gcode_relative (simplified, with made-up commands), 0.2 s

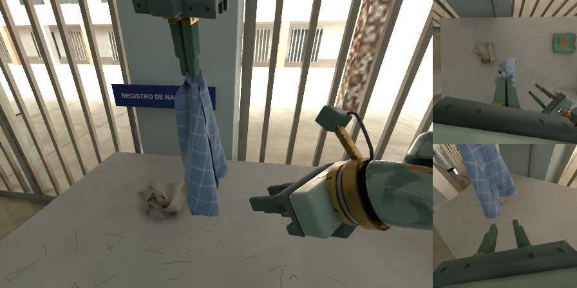R 489 -32 231, 56 58 -60, 72 -69 0, 34. L 551 99 420, 35 1 -94, -22 -97 -9, 2. Base. Head 8 26. Camera 229 13 450, 89 13 -44, 14 -99 0

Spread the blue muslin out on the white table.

T1 G91 G1 X3.5 Y9.4 Z1.0 A1.4 B-0.9 C1.7 S33.6
T2 G91 G1 X0.3 Y-0.4 Z-0.8 A-1.4 B0.3 C3.8 S0.0
